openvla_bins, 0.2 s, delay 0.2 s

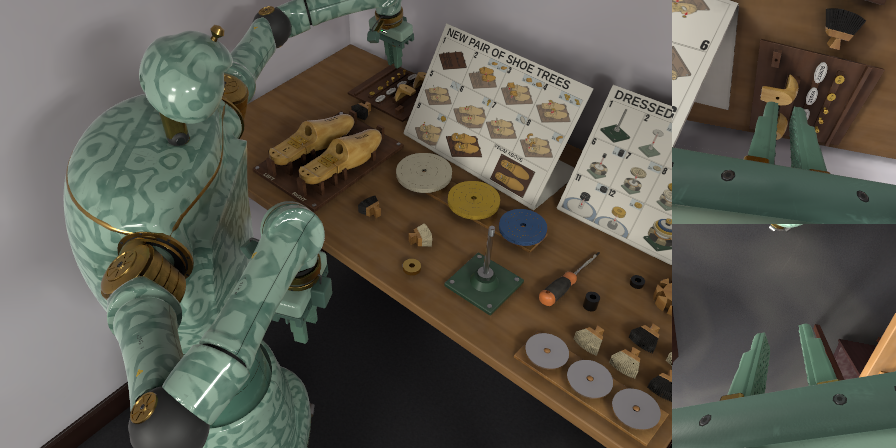R -48 159 1068, 6 71 70, 34 -68 65, 30. L 154 -427 1786, 16 63 76, -70 -47 54, 13. Base. Camera 1982, -6 -71 -71

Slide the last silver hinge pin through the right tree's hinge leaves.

128 128 128 128 128 128 69 128 128 128 128 128 128 31 145 152 128
